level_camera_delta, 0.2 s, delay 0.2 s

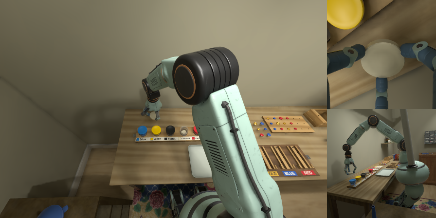R -57 629 446, -1 100 1, -45 -1 89, 51, tips 0 -32 145, 30 18 146, -29 17 146. Base. Camera 734, 0 79 62, 100 0 0

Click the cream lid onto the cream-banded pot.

R606500463499500499485t500529487i463478477m537478478 B500500500
